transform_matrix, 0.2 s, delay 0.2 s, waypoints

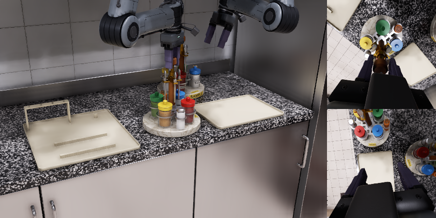R 269 -165 1147, -3 37 -93, 100 9 0, 80. L 212 61 1100, 0 0 -100, 55 -84 0, 41. Base. Camera -1056 720 1522, 83 -41 -39, -44 -90 1
right matrix: -0.082 0.996 -0.028 0.269 0.925 0.087 0.369 -0.165 0.370 0.004 -0.929 1.147; gripper: 0.080
left matrix: 0.836 0.549 -0.004 0.212 0.549 -0.836 0.000 0.061 -0.003 -0.002 -1.000 1.100; gripper: 0.041
base: 0.000 0.000 0.000

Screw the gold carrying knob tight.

left matrix: 0.089 0.996 0.000 0.211 0.996 -0.089 0.004 0.061 0.004 -0.001 -1.000 1.100
